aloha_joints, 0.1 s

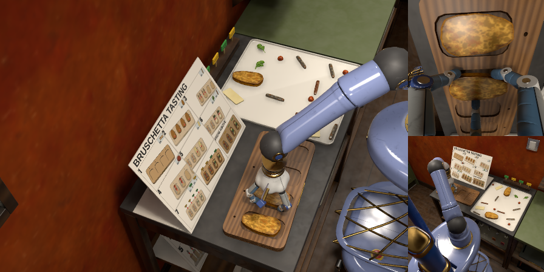R joints -58 45 -16 88 14 49 66, 420 383 42, 1 -1 -100, 88 -48 1, 64, tips 0 -39 144, 33 20 144, -37 21 144. Torso joints 505. Base. Camera 186 1116 1309, 31 -54 -78, -90 -43 -7
[-1.004, 0.785, -0.272, 1.531, 0.242, 0.860, 1.148, 0.45, 0.000, -0.039, 0.144, 0.033, 0.020, 0.144, -0.037, 0.021, 0.144, 0.505, 0.000, 0.000, 0.000]

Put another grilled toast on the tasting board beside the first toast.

[-0.994, 0.787, -0.262, 1.540, 0.248, 0.840, 1.131, 0.35, 0.000, -0.034, 0.143, 0.023, 0.019, 0.142, -0.024, 0.016, 0.141, 0.505, 0.000, 0.000, 0.000]
